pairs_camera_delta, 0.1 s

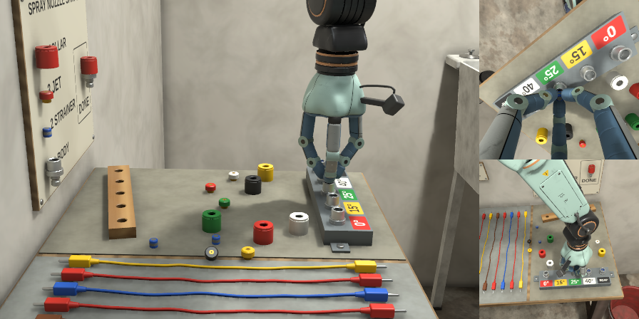R 135 17 914, -1 95 32, -91 12 -40, 6, tips 0 -11 146, 10 6 146, -9 5 146. Camera 373, 2 -94 -33

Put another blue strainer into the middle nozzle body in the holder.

position x=+0 y=+4 z=+1 rotation rx=+0.0 ry=+0.0 rz=+0.1 grip=-6 thumb thumb_x=+0 thumb_y=+6 thumb_z=-3 index index_x=-8 index_y=-5 index_z=-5 middle middle_x=+8 middle_y=-5 middle_z=-5
